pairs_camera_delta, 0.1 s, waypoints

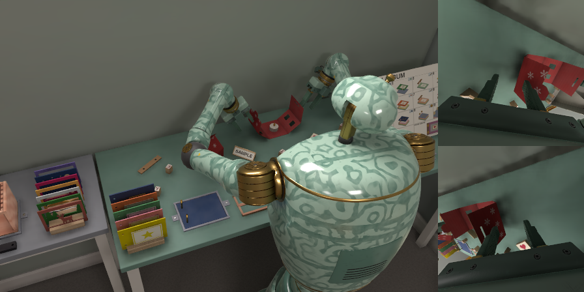R 376 -174 1727, -46 75 47, 80 12 59, 52. L 106 -90 1651, 46 49 74, 80 -59 -11, 52. Base. Camera 1172, 2 -71 -70

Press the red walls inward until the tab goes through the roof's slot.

R: position x=-30 y=+0 z=-14 rotation rx=-3.0 ry=-4.1 rz=+4.0 | L: position x=+20 y=-14 z=+0 rotation rx=+3.4 ry=+4.0 rz=-4.6 | base forward=+0 left=+0 turn_left=+0.0
